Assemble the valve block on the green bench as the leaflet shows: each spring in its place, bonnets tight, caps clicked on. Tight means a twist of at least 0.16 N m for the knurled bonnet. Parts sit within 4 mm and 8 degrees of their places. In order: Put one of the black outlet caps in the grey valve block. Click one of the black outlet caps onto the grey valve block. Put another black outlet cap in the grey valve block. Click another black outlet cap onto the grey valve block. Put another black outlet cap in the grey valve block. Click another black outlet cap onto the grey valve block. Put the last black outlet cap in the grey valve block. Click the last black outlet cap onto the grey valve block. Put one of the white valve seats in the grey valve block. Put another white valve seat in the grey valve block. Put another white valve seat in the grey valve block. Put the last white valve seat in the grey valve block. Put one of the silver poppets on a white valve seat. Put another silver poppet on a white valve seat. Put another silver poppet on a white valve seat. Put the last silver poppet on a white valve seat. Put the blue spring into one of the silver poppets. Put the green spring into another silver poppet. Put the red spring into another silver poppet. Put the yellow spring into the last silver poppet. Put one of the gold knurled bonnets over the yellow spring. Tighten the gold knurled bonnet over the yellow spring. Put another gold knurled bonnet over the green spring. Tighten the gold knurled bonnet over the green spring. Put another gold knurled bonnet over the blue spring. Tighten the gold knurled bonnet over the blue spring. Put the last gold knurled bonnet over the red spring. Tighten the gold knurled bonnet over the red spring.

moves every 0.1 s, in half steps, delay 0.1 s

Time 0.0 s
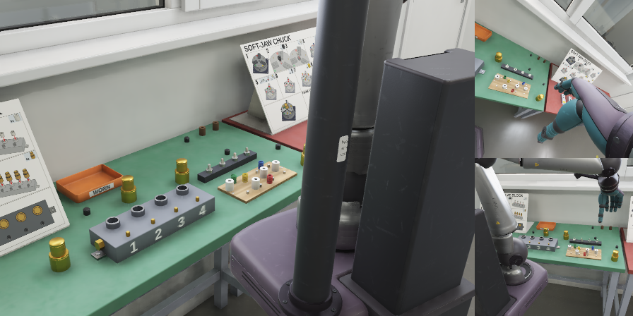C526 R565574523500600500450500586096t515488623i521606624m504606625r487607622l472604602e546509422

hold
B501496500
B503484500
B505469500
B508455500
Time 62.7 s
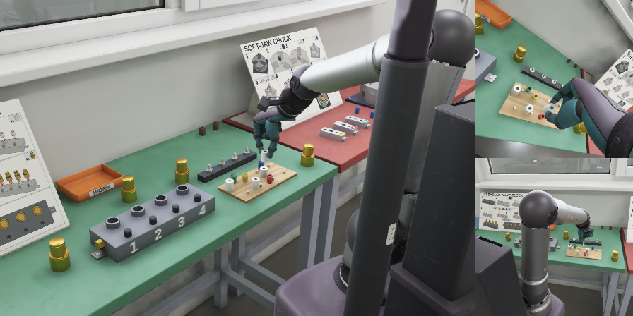C526 R521635529500600500441500580008t515530624i516561626m507545565r490542558l478541553e581545441

B478533500
B486521500
hold
hold
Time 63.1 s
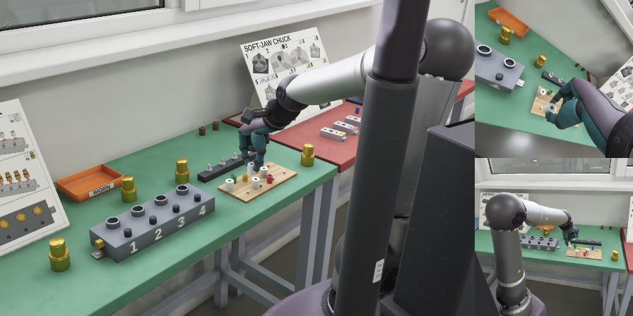C526 R513635512500600500441500580008t515530624i516561626m507545565r490542558l478541553e574545425

R500498502 B500500500
R492488488
R482476470498500498500
R464466454494500496500
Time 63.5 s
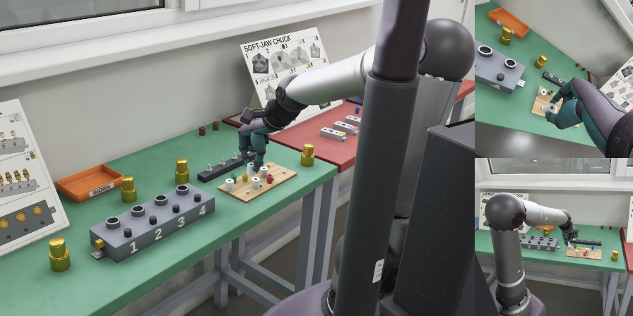C526 R512635512500600500441500580008t515530624i516561626m507545565r490542558l478541553e573545424

R442460444490500492500
R416466442486500490500
R398478448482500488500
R386498466480500486500e324504466
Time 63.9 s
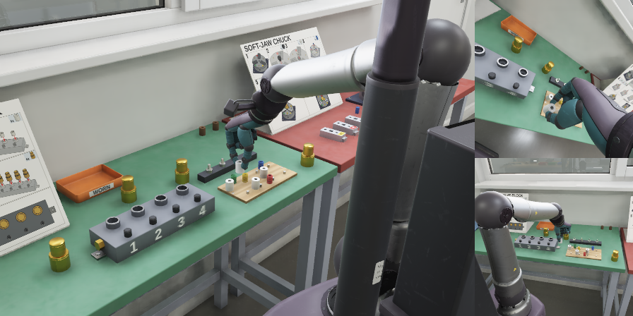C526 R504629504504600496441506580008t515530624i516561626m507545565r490542558l478541553e568544418

R382514482480500486500e302520476
R386534508480500488500e304538502
R394548528482500490500
R414550542486498492500
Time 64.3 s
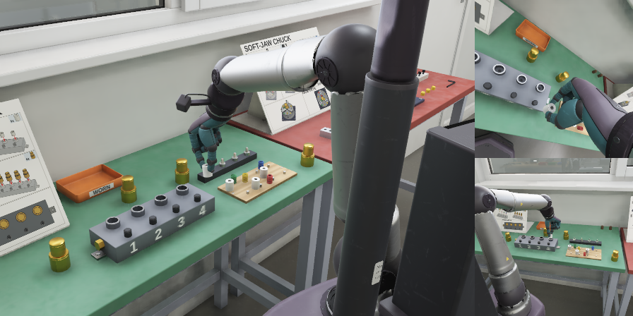C526 R484630499512598484442520579008t515530624i516561626m507545565r490542558l478541553e537546414

R438544546490498496500
R466532534
R486520518
R498512506
